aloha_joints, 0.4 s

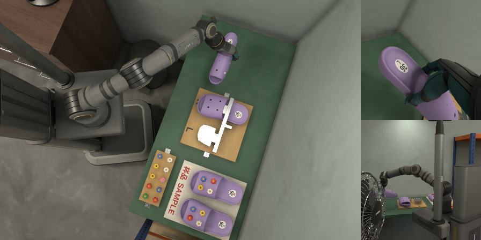R joints -9 59 32 54 -65 58 79, 655 194 143, 2 4 -100, 90 -45 0, 58, tips 13 2 105, 18 72 106, 4 73 106. Torso joints 538. Base. Camera 408 -244 1236, 2 15 -99, 99 -10 0
[-0.164, 1.027, 0.554, 0.939, -1.137, 1.018, 1.372, 0.73, 0.013, 0.002, 0.105, 0.018, 0.072, 0.106, 0.004, 0.073, 0.106, 0.538, 0.000, 0.000, 0.000]

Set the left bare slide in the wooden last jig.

[-0.168, 1.037, 0.553, 0.925, -1.136, 1.021, 1.367, 0.54, 0.013, 0.029, 0.104, 0.017, 0.053, 0.103, 0.004, 0.063, 0.105, 0.538, -0.075, -0.005, -0.098]
